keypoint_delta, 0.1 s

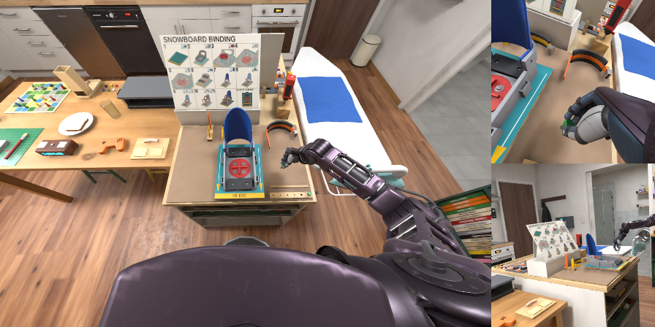R 162 598 339, -36 91 -21, 16 28 95, 8, tips 12 30 105, 20 51 105, 5 51 105, -9 35 47, -18 36 43. Base. Head 2 60. Camera 695, 0 87 50, 100 0 0

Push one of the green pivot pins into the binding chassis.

R499505527470485503469484487t502514495i498493497m501494497r500500500l500500500 B500500500 E500500
